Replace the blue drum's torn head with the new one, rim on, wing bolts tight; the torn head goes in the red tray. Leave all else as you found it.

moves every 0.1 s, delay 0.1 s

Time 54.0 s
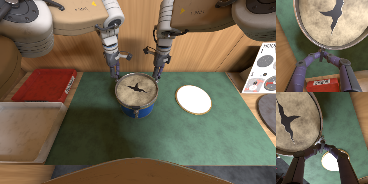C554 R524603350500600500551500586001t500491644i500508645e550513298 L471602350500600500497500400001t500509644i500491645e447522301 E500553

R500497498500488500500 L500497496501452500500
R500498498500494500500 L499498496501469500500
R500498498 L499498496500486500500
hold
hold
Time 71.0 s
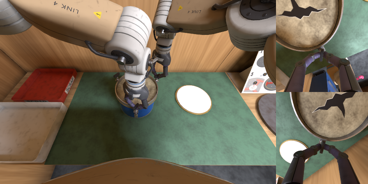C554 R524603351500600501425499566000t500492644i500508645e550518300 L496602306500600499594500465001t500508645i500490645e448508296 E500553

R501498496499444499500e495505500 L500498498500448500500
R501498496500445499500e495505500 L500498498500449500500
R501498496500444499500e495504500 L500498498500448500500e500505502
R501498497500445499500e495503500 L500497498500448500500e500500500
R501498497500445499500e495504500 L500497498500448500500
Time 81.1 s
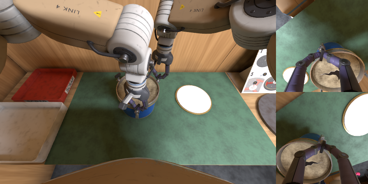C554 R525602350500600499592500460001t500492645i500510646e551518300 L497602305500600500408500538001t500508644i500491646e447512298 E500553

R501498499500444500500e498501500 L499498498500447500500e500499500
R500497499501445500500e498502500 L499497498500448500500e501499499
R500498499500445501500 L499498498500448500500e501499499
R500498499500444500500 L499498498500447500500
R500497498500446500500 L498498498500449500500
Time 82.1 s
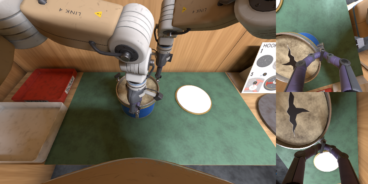C554 R525602350500600500530500595001t500492645i500509646e550513298 L497602305500600500464501407001t500508644i500491646e447516299 E500553

R500498498
hold
hold
R500497498500504500500t500529481i500457467 L499497498500505500500t500472481i500542468e501492497
R500495498500509500500t500511495i500483492 L499495498500510500500t500490495i500517492e502487495
R500486499500514500500t500499500i500501500 L499486499500514500500t500501500i500499500e500484494
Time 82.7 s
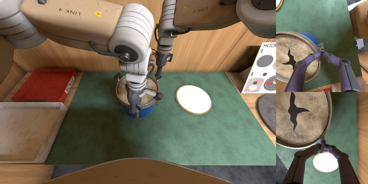C554 R525602350500600500530500595001t500492645i500510646e551512298 L497602305500600500463500407001t500509644i500491646e447515299 E500553

R500479500500520500500t500497500i500503500 L499479499499520500500t500503500i500497500e499483493
R500483499500534500500t500496499i500505500 L499484498500534500500t500504500i500496500
R500493498500547499500t500494500i500505500 L500494499500547500500i500496500
R500499498500553499500 L500499500500553501500t500503501
R499500498500555500500 L500499500500556500500t500503501i500498500
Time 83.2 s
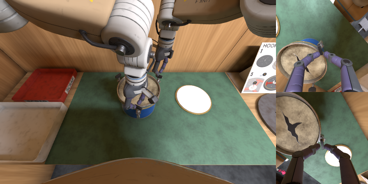C554 R525596351500600500574500567012t500486645i500514646e550512299 L497596305500600500421500438010t500513645i500486646e447507296 E500553

R500499498500555500500e493518504 L499499498500557500500i500498500
R500499497500555500500 L499499499500556500500
R500499497500556500500e492514502 L499499499500556500500t500501500
R501499497500555500500e495505500 L500498499500555500500
R501500497500556500500e498502500 L500498499500557500500
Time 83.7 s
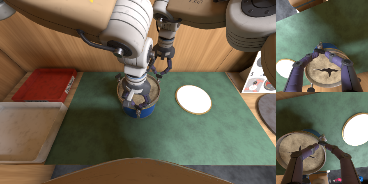C554 R525596351499600500596500472016t500483646i500516646e548519300 L497596305500600500407500536016t500516646i500484646e448502293 E500553

R501499497500555500500e497501499 L500499498500557501500
R500499497500555500500e497501499 L500499499500556500500
R500499497500555500500e498502500 L499498499500556500500
R501499497500554500500e497503500 L499498499500555500500e502498499
R501499497500555500500e497503500 L500499498500556500500
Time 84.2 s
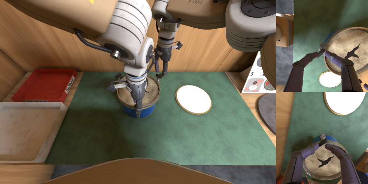C554 R524596351500600500526500403016t500483646i500516646e549518300 L497596305500600500485500599017t500517646i500483646e451497288 E500553

R500499498500555500500e498501500 L500500499500555500500e500503502
R500498497500556500500e499501500 L499499499500556500500
R500498497500555500500e497503500 L500498499500555500500e499502502
R501499497500555500500e497503500 L500498498500556500500e499504503
R500499498500556500500e498502500 L500499499500557500500e499503502
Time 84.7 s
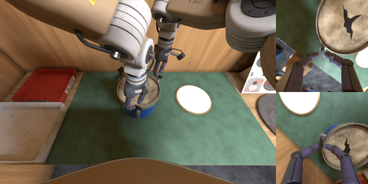C554 R525596351500600500431500428016t500483646i500516646e548519300 L497596305500600500577500564017t500517646i500483646e451497288 E500553

R500499498500555500500e497502500 L499499499500555500500e500502501
R500499497500555500500e497502500 L499499498500556500500e500502502
R501499497500555500500e498502500 L500499498500556500500
R501499497500556500500e498504500 L500499499500556500500e501502501
R501499497500555500500e497503500 L500499499500556500500
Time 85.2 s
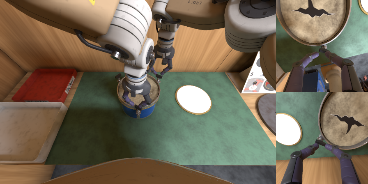C554 R525596351500600500402500522016t500483646i500516646e548518300 L497596305500600500594500466017t500517646i500483646e451497288 E500553

R500499498500555500500e497503500 L500499499500556500500e499502502
R500498498501555500500e497503500 L499498499500555500500e498503503
R500499497501555500500e498502500 L499498499500555500500e499502501
R500499497500555500500e496504500 L500500499500554500500e501501500
R501499497500555500500e495506500 L500509498500541500500e502510506
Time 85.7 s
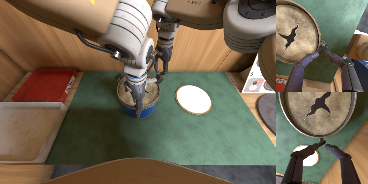C554 R525596351501600500469500595016t500483646i500516646e548519300 L497596305500600500518500402017t500517646i500483646e451497288 E500553

R500500498500553500500 L500517499500527500500e502515510
R500508498500539500500 L500513499500512500500
R500515497500524500500
R501512496501512500500 L499499498500500500500
R501505497501505500500
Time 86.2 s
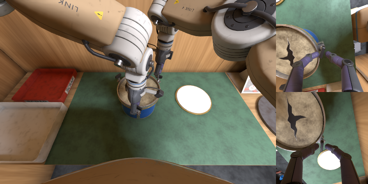C554 R525600351500600499546501589016t500483646i500516646e545524300 L497602305500600500475500403017t500517646i500483646e452501291 E500553

hold
hold
hold
R502500496500498500500t500505500i500496500 L500499499t500496500i500504500
R504501495500497500500 L501499499
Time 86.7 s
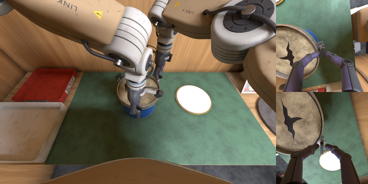C554 R525602351500600500550500587016t500483646i500516646e546525301 L497601305500600500475500403017t500517646i500483646e451501291 E500553

R504501496500497500500t500505500i500496500 Lt500496500i500504500
Rt500505500i500496500 Lt500496500i500505500
Rt500499500i500496500 Lt500496500i500505500
Rt500499500i500496501 Lt500496500i500499500
Rt500510496i500488495 Lt500492497i500514494
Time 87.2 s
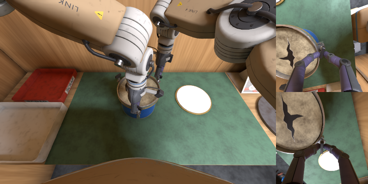C554 R526602351500600500547500588006t500488646i500511647e548525301 L497601305500600500475500403007t500510646i500487647e452501291 E500553

Rt500527486i500468479 Lt500477486i500536477
Rt500538474i500454459 Lt500472482i500543470
Rt500539470i500452454 Lt500478487i500535478
Rt500539470i500451453 Lt500484491i500528485
Ri500451454
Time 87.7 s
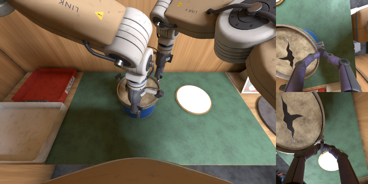C554 R525602351500600500547500588000t500491645i500508646e548525301 L497602305500600500475500403002t500508645i500490646e452501291 E500553

Rt500538471
hold
Rt500531480i500459468 Lt500487493i500521489
R501497497t500511495i500483492 Lt500495498i500508497
R501495497t500499500i500501500 L500496498500499500500t500501500i500499500
R501486497t500497500i500503500 L503488497500498500500t500503500i500497500e498499500
R502480496t500496499i500504499e501487497 L505483496t500504500i500496500e498499500
R502493495t500495499i500506500e505492500 L504495497500499500500e501505503
R501510496500501500500t500496500e504504502 L502510498500498500500t500504500
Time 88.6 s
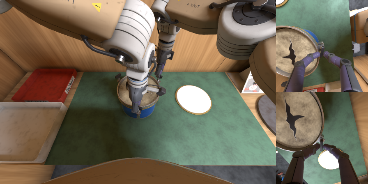C554 R526598351500600500547500588008t500487646i500511646e548522301 L499598305500600500477500403009t500512645i500487646e451500290 E500553

R501512498 L500512499
R501506498 L499506499i500499500
L499501499t500501500
hold
hold
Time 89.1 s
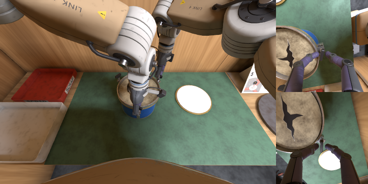C554 R526601350500600500548500588016t500483646i500516646e550522301 L499601304500600500479500402016t500516646i500484647e452503292 E500553

R500499497
R500499497500499500500t500504500i500496500 Lt500496500i500505500
R499500497500498500500 L500499499500498500500
R499500498500496500500t500504500i500496500 L500499499500496500500t500496501i500505500
R499500497500492500500t500504500i500496500 L500499499500492500500t500496501i500505500
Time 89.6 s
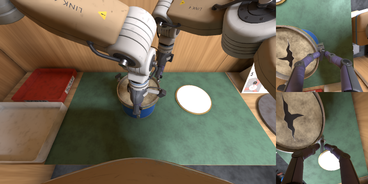C554 R526602350500600500546500589010t500487646i500513646e550522301 L499601305500600500480500402009t500513646i500488647e452503292 E500553

R500499497500485500500t500504500i500496500 L500499499501485500500t500495500i500501500
R500499497500468500500t500504500i500501500 L500498499501470500500t500492496i500511495
R500499498500453500500t500506497i500489495 L500499499500455500500t500477486i500533479
R500499498500446500500t500521488i500467480 L500499499500448500500t500465475i500549459
R501498498500444500500t500533476i500451460 L499498499500447500500t500463471i500551453
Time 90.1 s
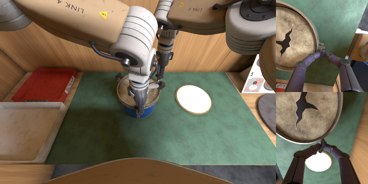C554 R525602350501600500491500600005t500490645i500511646e550520301 L499602305500600500534500406003t500509645i500490646e451506294 E500553

R501498497500444501500t500536472i500449453e502497500 L499497499500448500500
R500498498500443501500i500450454 L499497498501446500500
R500498498500444500500e498502500 L500498498501447500500t500464473
R500497497501445500500t500535474e496503500 L500498498500448500500
R500498497500443500500e498504501 L499497498500447500500e499502501
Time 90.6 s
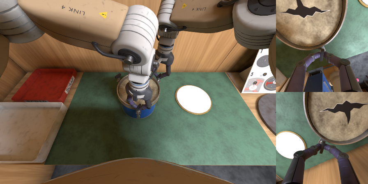C554 R525602350500600500410500543001t500492644i500509645e552517300 L499602305500600500597500475001t500508645i500491646e450512297 E500553

R500498497500443500500e496503500 L500497498500447500500e500499500
R500498497500444500500e496503500 L500498498500447500500e500498499
R500498497500443500500e497503500 L500498498500446500500
R499497497501443500500e496502500 L499497498501447500500e500499500
R499497498501443500500 L499497498501447500500e499499500
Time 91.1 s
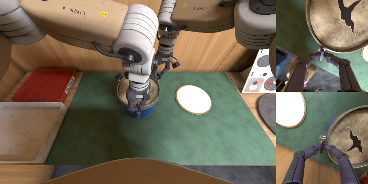C554 R526602350499600500418499443001t500492644i500509645e552517301 L499602304500600499574501567001t500508645i500491646e449513297 E500553

R500498497500443499500e495503500 L499497499500447500500e500499499
R500498497500443499500e495506500 L500498499500446500500e500501500
R499497498500445500500e496504500 L500497499501447500500e500499500
R500497497500443500500e497502500 L500497499501446500500e500500500
R500497497501443500500e498502500 L500497499500447500500e500499500
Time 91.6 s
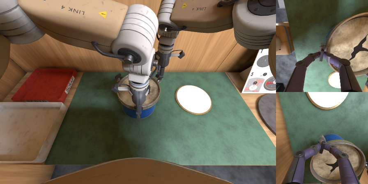C554 R526602350500600499507499400001t500492644i500509645e552518300 L499602304500600500486500599001t500508645i500491646e449513297 E500553

R500498497501445500500 L500497499500449500500
R500499498500456500500e497502500 L499499499501462500500e500501500
R500499499500468500500 L499500499501475500500e499497499
R500499499500481500500e497505501 L499499499500486500500
R500498498500491500500 L499498499500494500500
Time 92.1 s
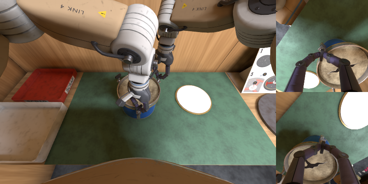C554 R526602350500600500577500437001t500492644i500509645e552517300 L499601305500600500425500566001t500508645i500491645e449512297 E500553

L499499499
hold
hold
hold
hold
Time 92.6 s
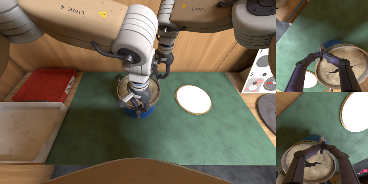C554 R525602350500600499580500440001t500492644i500509645e552517301 L499602305500600500423500564001t500508645i500491645e449512297 E500553

hold
R500499499
hold
R499498499
hold
